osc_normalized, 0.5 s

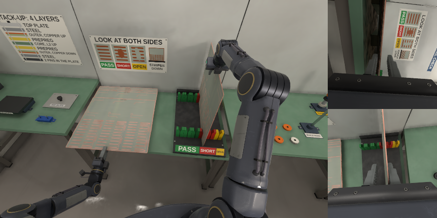R 703 -456 424, 48 -17 -86, -33 -94 0, 24. L 597 208 51, 95 -31 0, 0 0 100, 22. Base. Head -14 47. Camera 51 -19 924, 66 -16 -73, -24 -97 0

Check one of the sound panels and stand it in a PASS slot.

[-0.054, 0.018, 0.181, 0.000, 0.000, 0.000, 0.57, 0.199, -0.060, -0.001, 0.000, 0.000, 0.000, 0.59, 0.000, 0.000, 0.000, 0.000, 0.000]
